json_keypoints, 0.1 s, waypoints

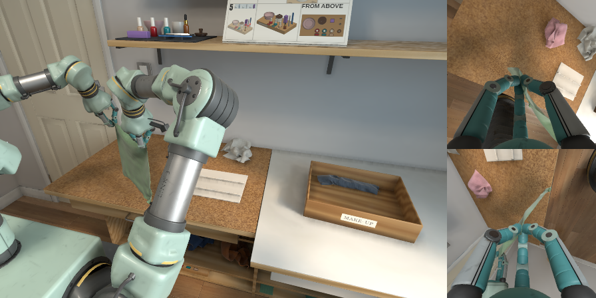R 489 15 304, 43 23 -87, -80 54 -25, 0, tips 0 -7 147, 6 5 147, -5 6 147. L 610 218 304, 48 -1 -88, 75 -51 41, 0, tips 0 5 148, 6 -7 147, -5 -8 148. Base. Camera -141 -421 666, 85 22 -47, 25 -97 1
{"right": {"points": [437.3, -12.5, 408.9, 497.2, 9.5, 306.8, 481.2, 20.4, 301.7], "thumb": [0.0, -6.8, 147.4], "index": [6.1, 5.1, 147.4], "middle": [-5.1, 6.1, 147.5]}, "left": {"points": [552.4, 218.4, 409.9, 617.3, 212.6, 308.6, 602.2, 222.8, 300.3], "thumb": [0.0, 5.1, 148.1], "index": [5.5, -6.9, 147.1], "middle": [-5.5, -8.3, 148.3]}, "base": [0.0, 0.0, 0.000]}

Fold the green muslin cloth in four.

{"right": {"points": [435.0, -19.7, 406.7, 496.5, 2.1, 305.3, 478.9, 16.4, 300.3], "thumb": [0.0, 7.1, 140.0], "index": [-9.3, -5.0, 136.4], "middle": [10.0, -5.3, 136.7]}, "left": {"points": [565.2, 202.7, 407.8, 633.2, 193.5, 308.7, 616.1, 207.9, 298.6], "thumb": [0.0, -9.6, 140.3], "index": [-7.7, 4.1, 137.3], "middle": [10.6, 6.0, 137.0]}, "base": [0.1, 0.1, 0.001]}
